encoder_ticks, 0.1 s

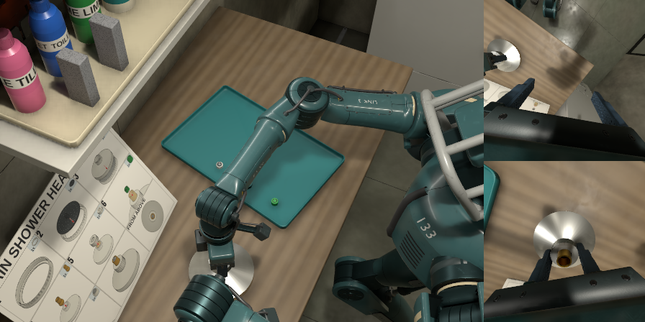R joints 102 -2 -96 63 -76 90 -129, 497 67 62, 0 0 -100, -24 97 0, 47. L joints 144 43 -126 74 -56 104 -157, 471 332 261, 0 0 -100, 0 100 0, 110. Torso joints 245. Base. Camera 382 638 1221, 7 -58 -81, -99 -10 -1
3212,2022,961,2769,1179,3072,583,47,3684,2540,610,2895,1410,3235,263,110,245,0,0,2048

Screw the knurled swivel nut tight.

3217,2021,948,2770,1188,3063,821,37,3683,2540,610,2893,1410,3235,263,110,245,0,0,2048
